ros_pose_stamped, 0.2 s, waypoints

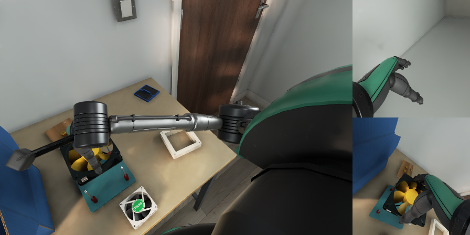R 406 -26 156, 0 8 -100, 100 3 0, 96, tips 15 -16 121, 22 113 121, 4 112 123, -12 112 119, -28 104 102. L 407 436 742, 99 -7 15, -3 -96 -27, 96, tips 15 12 123, 21 -106 124, 4 -106 125, -13 -107 122, -28 -104 102. Base. Head -39 46. Camera 88 -50 567, 50 -44 -75, -63 -78 4
right_pose: {position: {x: 0.4061, y: -0.0265, z: 0.1556}, orientation: {x: -0.696, y: -0.717, z: -0.028, w: 0.027}}
right_gripper: {position: 0.0960}
right_thumb: {thumb_x: 0.0153, thumb_y: -0.0159, thumb_z: 0.1211}
right_index: {index_x: 0.0216, index_y: 0.1125, index_z: 0.1205}
right_middle: {middle_x: 0.0039, middle_y: 0.1117, middle_z: 0.1227}
right_ring: {ring_x: -0.0122, ring_y: 0.1122, ring_z: 0.1191}
right_little: {little_x: -0.0282, little_y: 0.1042, little_z: 0.1023}
left_pose: {position: {x: 0.4065, y: 0.4362, z: 0.7419}, orientation: {x: -0.644, y: 0.114, z: -0.753, w: 0.077}}
left_gripper: {position: 0.0960}
left_thumb: {thumb_x: 0.0151, thumb_y: 0.0120, thumb_z: 0.1231}
left_index: {index_x: 0.0211, index_y: -0.1057, index_z: 0.1242}
left_middle: {middle_x: 0.0040, middle_y: -0.1062, middle_z: 0.1253}
left_ring: {ring_x: -0.0126, ring_y: -0.1069, ring_z: 0.1215}
left_little: {little_x: -0.0281, little_y: -0.1044, little_z: 0.1022}
base: {forward: 0.0000, left: 0.0000, turn_left: 0.000}
head: {pan: -0.678, tilt: 0.799}

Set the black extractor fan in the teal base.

right_pose: {position: {x: 0.3985, y: -0.0195, z: 0.1454}, orientation: {x: -0.696, y: -0.717, z: -0.026, w: 0.028}}
right_thumb: {thumb_x: 0.0107, thumb_y: 0.0105, thumb_z: 0.1242}
right_index: {index_x: 0.0202, index_y: 0.0915, index_z: 0.1264}
right_middle: {middle_x: 0.0051, middle_y: 0.0973, middle_z: 0.1246}
right_ring: {ring_x: -0.0110, ring_y: 0.1025, ring_z: 0.1220}
right_little: {little_x: -0.0282, little_y: 0.1046, little_z: 0.1024}
left_pose: {position: {x: 0.4066, y: 0.4359, z: 0.7421}, orientation: {x: -0.644, y: 0.114, z: -0.753, w: 0.077}}
base: {forward: -0.0001, left: 0.0000, turn_left: 0.000}
